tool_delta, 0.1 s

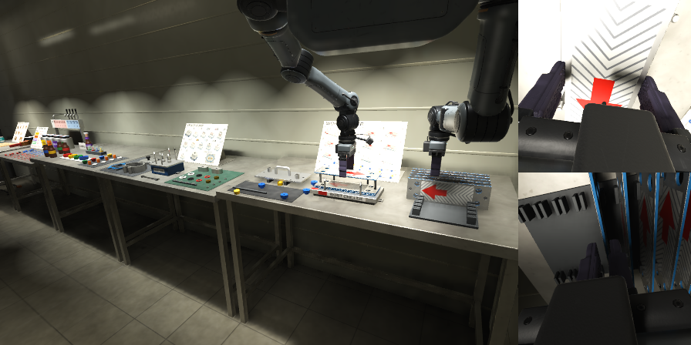R 631 373 1028, 0 100 0, 56 0 83, 14. L 343 392 1170, 0 100 0, 55 0 83, 89. Base. Camera 505, -2 30 95, 100 8 0

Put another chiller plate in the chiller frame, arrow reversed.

R500500509500500499500 L501500509500499500492 B500500500
